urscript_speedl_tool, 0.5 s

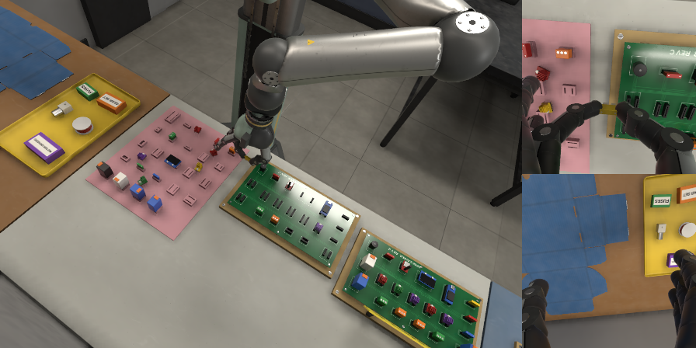R -621 395 742, 0 100 0, 82 0 -57, 126, tips 0 -75 145, 23 74 147, 0 74 147, -23 74 147. L 53 637 457, -5 100 3, 84 6 -53, 13, tips 0 16 144, 23 -77 145, 0 -15 146, -23 -79 145. Base. Camera 728, 11 84 54, 99 -13 0

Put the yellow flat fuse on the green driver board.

speedl(in_tool([0.000, 0.001, 0.000, 0.00, 0.00, 0.00]), a=5) # right
rq_move(0) # right
set_thumb([0.000, 0.000, 0.000]) # right
set_index([0.000, 0.000, 0.000]) # right
set_middle([0.000, 0.000, 0.000]) # right
set_ring([0.000, 0.000, 0.000]) # right
speedl(in_tool([0.035, 0.269, -0.015, 0.01, 0.00, 0.00]), a=5) # left
rq_move(255) # left
set_thumb([0.000, 0.000, 0.000]) # left
set_index([0.000, 0.000, 0.000]) # left
set_middle([0.000, 0.000, 0.000]) # left
set_ring([0.000, 0.000, 0.000]) # left
set_base([0.000, 0.000, 0.000])
